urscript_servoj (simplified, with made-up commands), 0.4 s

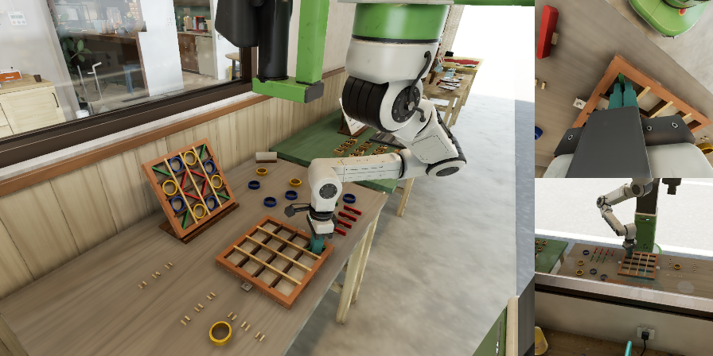R joints 116 61 -141 140 -146 86 -5, 437 -47 25, 0 0 -100, -71 70 0, 6. Torso joints 526. Base. Camera 175 571 650, 51 -70 -51, -80 -60 2
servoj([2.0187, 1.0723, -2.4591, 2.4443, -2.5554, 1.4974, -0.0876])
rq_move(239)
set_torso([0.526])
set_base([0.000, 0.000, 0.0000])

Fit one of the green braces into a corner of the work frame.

servoj([2.0178, 1.0730, -2.4589, 2.4447, -2.5549, 1.4970, -0.0866])
rq_move(212)
set_base([0.000, 0.000, 0.0001])
